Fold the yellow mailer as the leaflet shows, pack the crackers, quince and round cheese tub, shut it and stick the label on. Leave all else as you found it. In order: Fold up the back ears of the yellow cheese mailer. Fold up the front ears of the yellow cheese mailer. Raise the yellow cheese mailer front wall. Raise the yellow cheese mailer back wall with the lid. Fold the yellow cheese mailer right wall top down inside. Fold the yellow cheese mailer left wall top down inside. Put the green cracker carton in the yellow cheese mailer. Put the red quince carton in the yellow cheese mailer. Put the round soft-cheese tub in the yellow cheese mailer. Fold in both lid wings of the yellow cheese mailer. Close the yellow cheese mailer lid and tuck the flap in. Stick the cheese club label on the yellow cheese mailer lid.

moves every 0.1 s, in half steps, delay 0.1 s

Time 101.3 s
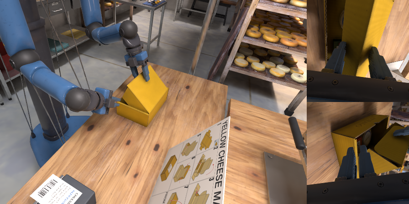C540 R478638407545556570512419557024e390604418 L504628443535592484584462461046e435602510

R462496426510528491500 L490526503492500486500
R465502429511532489500 L492530503493502485500
R466506432511532489500 L494530504494500487500
R465506433511532489500 L495528502493500489503
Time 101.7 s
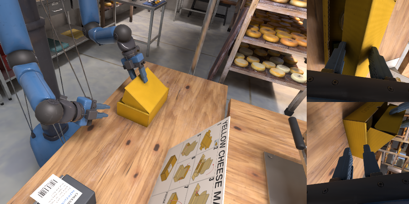C540 R469637389566545561517413546024e386604420 L502634444546586479578450464047e428604517

R465508433509534488500 L497528501493500489500
R465508433509534488500 L497526501497500492500
R464510431511532487500 L492518505503500508500
R461512428511532487500 L484510509512500524505
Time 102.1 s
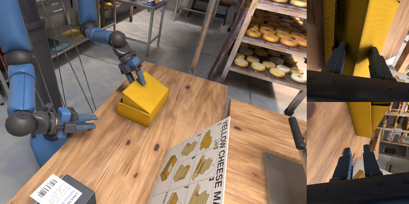C540 R462639376581535547519409536024e384605421 L501638444550583477576445465051e425604520

R461512421509532486500 L485506507516500532500
R461510417510532485500 L487508506517500534503
R460508414512532485500 L490510505517500534500
R458506413511532487500 L492510505517500534500
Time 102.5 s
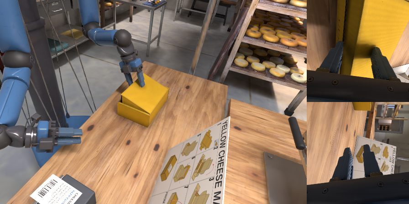C540 R453641358594522528515404523024e384604415 L498639446529595487586468460056e433603512

R457502417511532487500 L492512503515500534500
R453502420511532487500 L495514502516500532500
R451502421511532487500 L497514501512500524500
R450502423511532487500 L499514502507500515500
